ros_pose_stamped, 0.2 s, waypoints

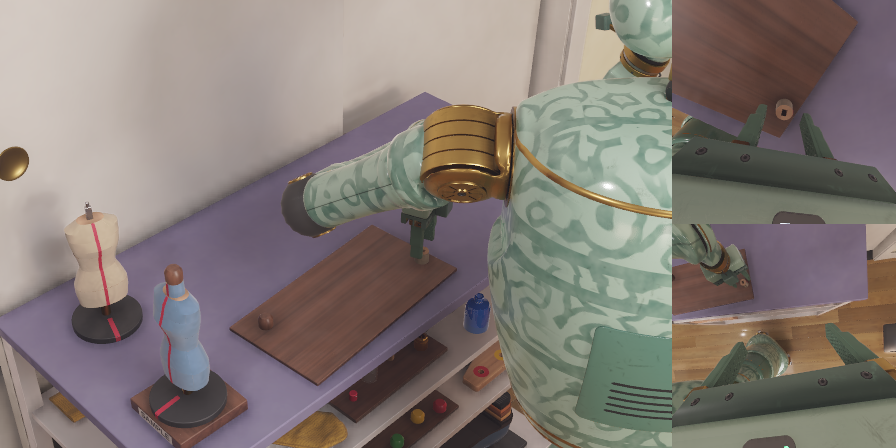R 412 18 323, 21 32 -92, 84 -54 0, 110. L 415 282 48, 0 0 -100, 94 -33 0, 47. Base. Camera -1026 291 1173, 79 8 -60, 10 -99 0
right_pose: {position: {x: 0.4116, y: 0.0184, z: 0.3232}, orientation: {x: -0.860, y: -0.470, z: -0.174, w: 0.093}}
right_gripper: {position: 0.1100}
left_pose: {position: {x: 0.4147, y: 0.2825, z: 0.0481}, orientation: {x: -0.816, y: -0.578, z: 0.001, w: 0.001}}
left_gripper: {position: 0.0474}
base: {forward: 0.0000, left: 0.0000, turn_left: 0.000}

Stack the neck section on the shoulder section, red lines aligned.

right_pose: {position: {x: 0.4115, y: 0.0185, z: 0.3232}, orientation: {x: -0.863, y: -0.465, z: -0.174, w: 0.092}}
left_pose: {position: {x: 0.4144, y: 0.2814, z: 0.0250}, orientation: {x: -0.817, y: -0.577, z: 0.003, w: -0.001}}
base: {forward: 0.0000, left: 0.0002, turn_left: 0.000}
